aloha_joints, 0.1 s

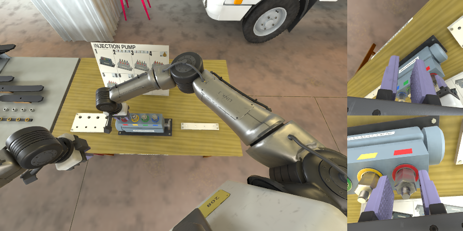R joints 81 4 -105 71 87 -72 101, 554 44 187, 0 0 -100, 54 84 0, 38. L joints 103 49 -111 124 90 -76 -17, 423 205 319, 0 0 -100, 100 -2 0, 20. Torso joints 446. Base. Camera 207 -32 790, 31 -21 -93, -57 -82 0
[1.791, 0.856, -1.939, 2.166, 1.575, -1.325, -0.304, 0.21, 1.422, 0.075, -1.836, 1.240, 1.512, -1.262, 1.762, 0.40, 0.446, 0.000, 0.000, 0.000]

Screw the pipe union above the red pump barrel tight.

[1.786, 0.855, -1.942, 2.167, 1.570, -1.321, -0.302, 0.21, 1.490, 0.115, -1.810, 1.340, 1.545, -1.310, 1.745, 0.40, 0.448, 0.000, 0.000, 0.000]
